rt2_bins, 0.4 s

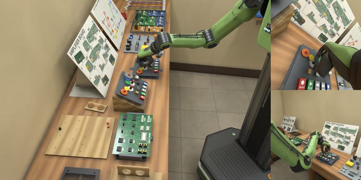R 502 -434 38, -9 -14 -99, 75 -66 2, 0, tips 17 40 104, 20 51 105, 7 45 64, -10 43 57. Base. Camera 989 703 894, -27 -72 -64, -93 37 -2

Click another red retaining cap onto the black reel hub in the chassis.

0 128 128 127 128 127 129 255 128 128 128 128 128 128 128 128 128 128 128 128 128 128 128
